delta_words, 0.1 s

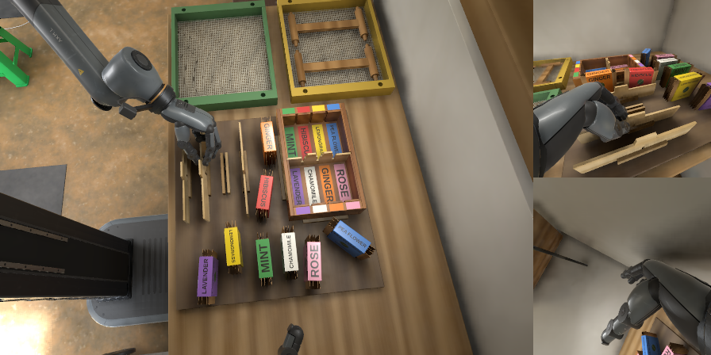R 69 387 -82, 68 0 74, 71 26 -65, 96, tips 17 -13 122, 29 106 124, 6 107 125, -18 107 121. L -145 662 282, 4 82 -57, -99 -2 -10, 1, tips 17 -37 123, 24 -54 125, 6 -56 124, -13 -41 66. Camera 722, 0 94 34, 100 0 0

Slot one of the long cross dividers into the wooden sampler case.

R right 0 L right 4 up 34 away 1 close 1t501491497i500504499m500504498r500500498
